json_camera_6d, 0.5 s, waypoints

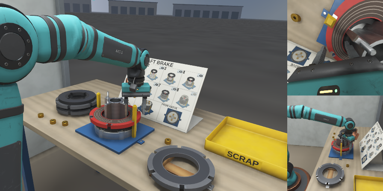R -36 67 927, -4 94 35, -99 2 -15, 60. Camera 482, 4 -94 -35
{"arm": {"position": [-0.036, 0.067, 0.927], "rotation": [0.146, 0.351, -0.925, -0.989, 0.015, -0.150], "gripper": 0.060}}

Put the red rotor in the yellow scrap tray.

{"arm": {"position": [-0.036, 0.073, 0.930], "rotation": [0.146, 0.355, -0.924, -0.988, 0.012, -0.151], "gripper": 0.020}}
